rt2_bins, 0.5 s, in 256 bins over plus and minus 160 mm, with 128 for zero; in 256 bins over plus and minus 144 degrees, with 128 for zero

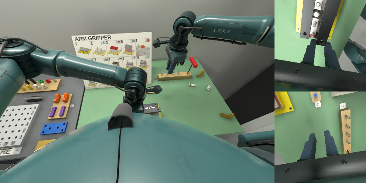R 479 -209 182, 0 0 -100, 100 0 0, 20. L 303 -23 113, 0 1 -100, -100 0 0, 20. Base. Head -6 55. Camera 101 -8 559, 57 -6 -82, -11 -99 0

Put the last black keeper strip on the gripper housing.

0 128 128 128 128 128 128 208 129 128 115 128 128 128 255 128 128 128 128 128
